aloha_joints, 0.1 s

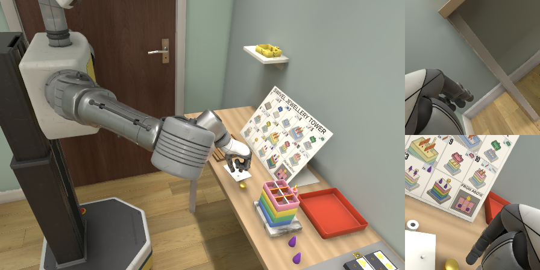R joints 76 78 -104 132 28 -69 113, 574 -321 894, 5 -3 -100, 94 -35 6, 4, tips 16 36 135, 17 64 135, 7 47 80, -11 43 71. L joints -50 11 -12 134 0 -40 0, 246 310 667, 13 5 -99, -99 5 -13, 104, tips 9 10 133, 25 -112 135, 7 -113 135, -11 -113 131. Torso joints 691. Base. Camera 182 -943 1550, 30 76 -58, 94 -33 6
[-0.871, 0.187, -0.208, 2.343, 0.008, -0.699, 0.006, 1.00, 0.009, 0.010, 0.133, 0.025, -0.112, 0.135, 0.007, -0.113, 0.135, -0.011, -0.113, 0.131, 1.324, 1.366, -1.821, 2.310, 0.481, -1.210, 1.978, 0.03, 0.016, 0.036, 0.135, 0.017, 0.064, 0.135, 0.007, 0.047, 0.080, -0.011, 0.043, 0.071, 0.691, 0.000, 0.000, 0.000]

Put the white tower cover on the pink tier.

[-0.871, 0.187, -0.208, 2.343, 0.008, -0.700, 0.007, 1.00, 0.009, 0.010, 0.133, 0.025, -0.112, 0.135, 0.007, -0.113, 0.135, -0.011, -0.113, 0.131, 1.311, 1.336, -1.825, 2.268, 0.436, -1.088, 1.874, 0.03, 0.017, 0.036, 0.134, 0.017, 0.065, 0.136, 0.007, 0.047, 0.081, -0.011, 0.043, 0.071, 0.691, 0.000, 0.000, 0.000]
